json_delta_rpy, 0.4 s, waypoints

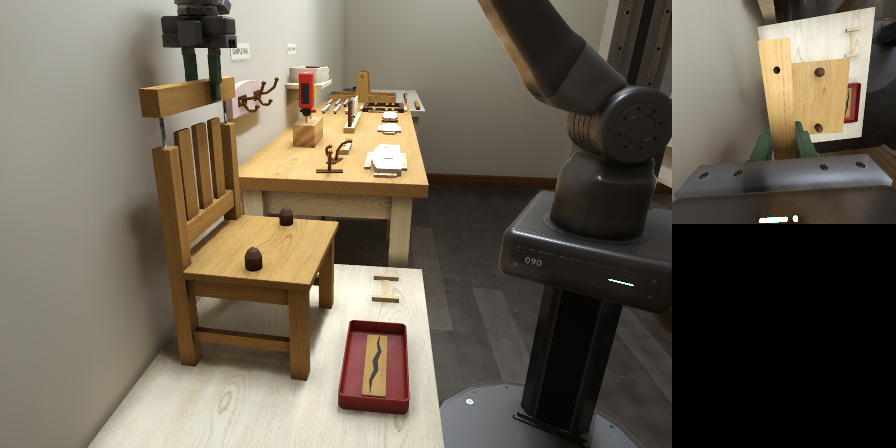R 382 -610 449, 0 0 -100, -41 91 0, 28. Base. Camera 942 35 531, -78 -51 -37, -55 83 1

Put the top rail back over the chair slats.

{"arm": {"position": {"x": 0.4, "y": -0.2, "z": -4.1}, "rotation": {"roll": 0.0, "pitch": 0.1, "yaw": -0.6}, "grip": 0.09}, "base": {"forward": 0.4, "left": 0.4, "turn_left": 0.0}}
